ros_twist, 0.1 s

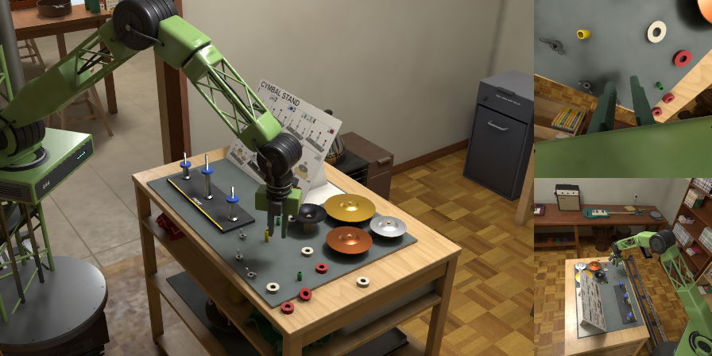R 961 -174 849, -1 1 -100, 100 5 -1, 24. Base. Camera 1317 -1473 1805, -25 83 -50, 96 29 0

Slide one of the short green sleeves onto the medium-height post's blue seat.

twist: {linear: {x: 0.185, y: -0.145, z: -0.100}, angular: {x: 0.02, y: 0.00, z: -0.09}}
gripper: {position: 0.024}
cmd_vel: {linear: {x: 0.000, y: 0.000}, angular: {z: 0.00}}
